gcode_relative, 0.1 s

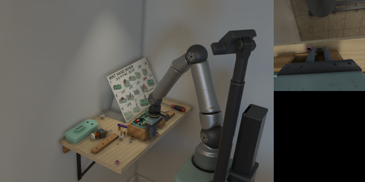R 400 -67 21, 0 0 -100, 1 100 0, 28. Base. Camera -376 1331 1080, 48 -75 -44, -83 -55 4

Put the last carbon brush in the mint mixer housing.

G91 G1 X0.0 Y0.0 Z0.0 A0.0 B0.0 C0.0 S0.0
